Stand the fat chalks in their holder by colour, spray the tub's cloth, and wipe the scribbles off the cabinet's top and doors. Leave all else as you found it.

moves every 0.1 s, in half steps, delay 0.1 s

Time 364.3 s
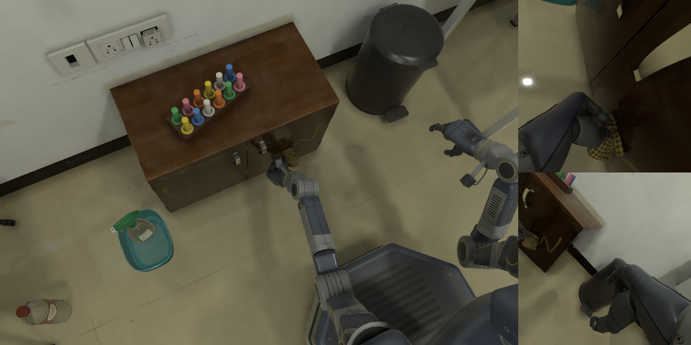C571 R640767366495595530444473578043t515507624i515586626m506543574r490540566l479539559e665787289 L533833377519549585574436520002t511464625i522449626m502445629r487451622l472451609e560780264

L549534535502506499500
L535502527
L521458522
L510418517504502501500
L505402514
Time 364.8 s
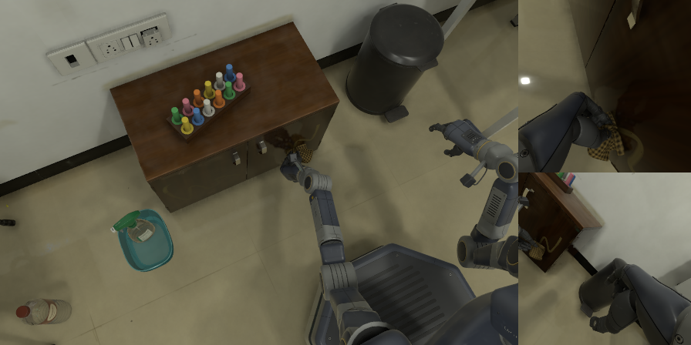C571 R640767366495595530444473578043t515507624i515586626m506543574r490540566l479539559e665787289 L543834382522549584574435518002t511464625i522449626m502445629r487451622l472451609e562778268

L509410515
L518446519502502499500
L531494526502504500500
L544532531504506501500
L551556535504506501500
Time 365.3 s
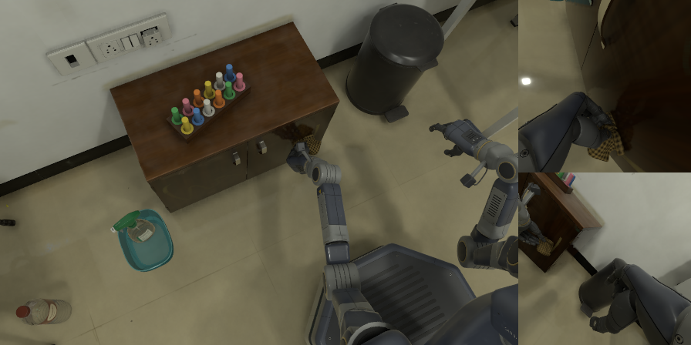C571 R640767366495595530444473578043t515507624i515586626m506543574r490540566l479539559e665787289 L549823385524549584575436516002t511464625i522449626m502445629r487451622l472451609e564777270

L551552533
L546526530502504499500
L537486526502504499500
L528440521502504500500
L509416515
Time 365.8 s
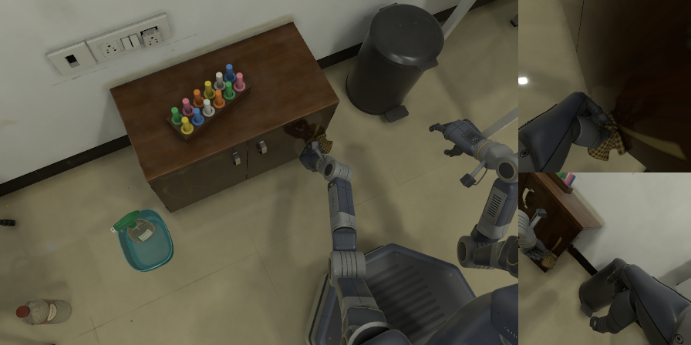C571 R640767366495595530444473578043t515507624i515586626m506543574r490540566l479539559e665787289 L562830391527549583575435513002t511464625i522449626m502446629r487451622l472451609e567772276

L479420501504498499500
L474426498504498499500
L492424506
L509430515
L510444517
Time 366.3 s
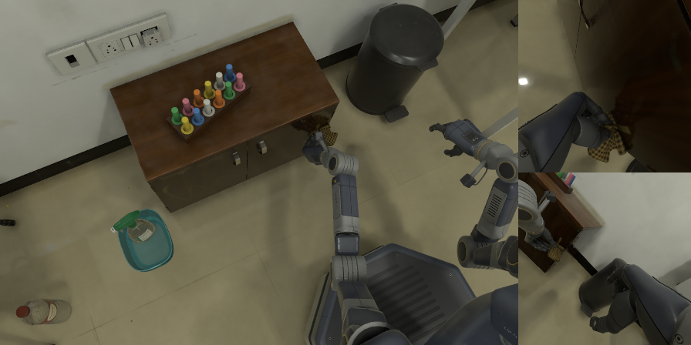C571 R640767366495595530444473578043t515507624i515586626m506543574r490540566l479539559e665787289 L561812390527548583575435513002t511464625i522449626m502446629r487451622l472451609e568773274

L507460514502502500500
L503470511
L496484509
L488502505
L479502501504498501500
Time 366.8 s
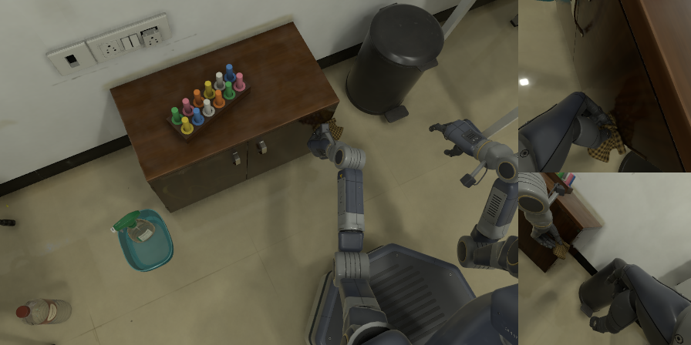C571 R640767366495595530444473578043t515507624i515586626m506543574r490540566l479539559e665787289 L563806391528549583575435513002t511465625i521450625m502446629r487451622l472451609e569773275

L468490494502496500500
L467466494
L472442497
L479444501504498501500
L486466505
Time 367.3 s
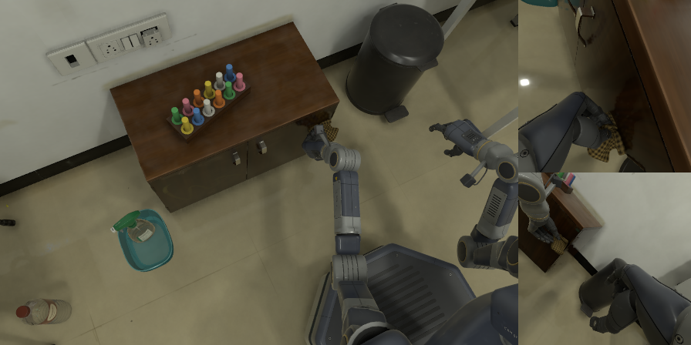C571 R640767366495595530444473578043t515507624i515586626m506543574r490540566l479539559e665787289 L557800389527549583575435514002t511465625i521450625m502446629r487451622l472451609e568774274

hold
hold
R484488500499508504500 L499486498
R467478502496520509500 L504480484
R448468504494530517500 L512480470
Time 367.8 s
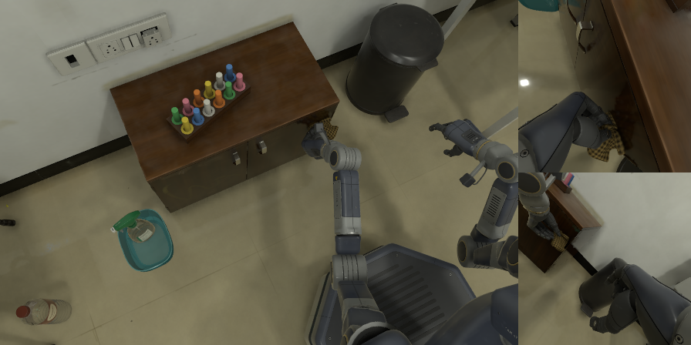C571 R637765366494596529448472581043t515507624i515586626m506543574r490540566l479539559e665786291 L557797388526548584575436513002t511464625i522449626m502446628r487451622l472451609e568774273

R433464506492540523500t500495500i500505500 L517480457500502500500
R419470505493548527500t500492500i500508500 L512478453498512501500
R408480504497552530500 L501480455493524504500
R406500506501554531500 L484482463489538510500
R410518507503554532500t500499500 L470484470488550514500
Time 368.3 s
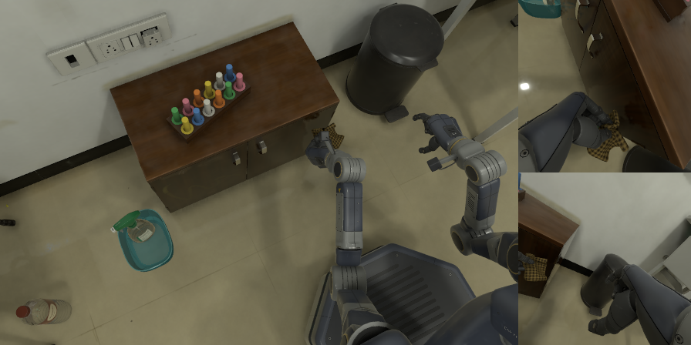C571 R616759368483595528492470595054t515500625i515594626m506543574r490540566l479539559e658784301 L559792377535552578578438506002t511465625i522449626m502446628r487451622l472451609e566779266

R415540504505550530500 L461486474488558516500
R419554503508548527500 L458486477487564519500
R427558503511542523500 L458486479486566521500
R438556501510536519500 L458488479488566522500
R452546501509528515500 L460488480492566525500
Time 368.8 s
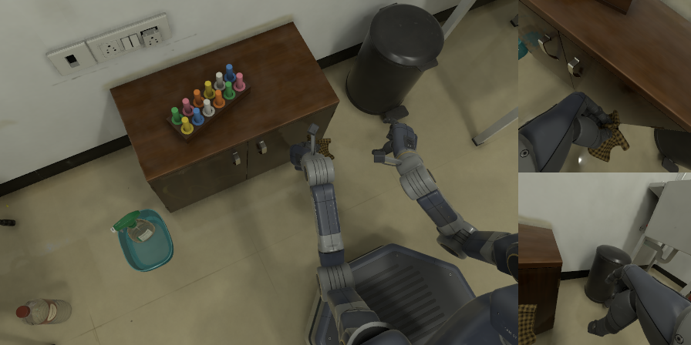C571 R594771370476587543540469586054t515499625i515594626m506543574r490540566l479539559e650785298 L549789369560567543580450467002t512465625i522449626m502446628r487452622l472451609e556777270

R468532503508520510500 L460488478494566525500
R485516501502510507500 L460488478496564526500
R496504499 L460488478498564526500
R500500500500500500500 L463488476501564529500
L463488474503564528500
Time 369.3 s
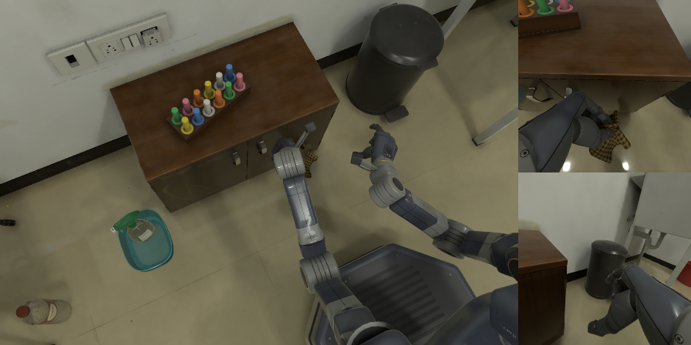C571 R588777370476584549552469579054t515499625i515594626m506543574r490540566l479539559e648785298 L538787361556583503557464426002t513465625i522449626m502447628r487452622l472451609e546772275

L463488474506564526500
L463488474510564527500
L462490470512564528500
L462488470517564525500
L463488468519564523500
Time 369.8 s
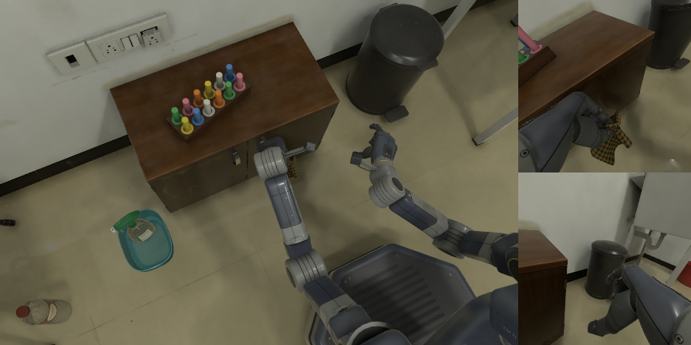C571 R588778370476584549552469579054t515499625i515594626m506543574r490540566l479539559e648785298 L527784353528595485511481402002t514465625i522449626m502447628r488453622l472451609e537770273

L461490468519562521500
L463492468520558519500
L466492471521552515500
L475492477517542513500
L482494483513530507500
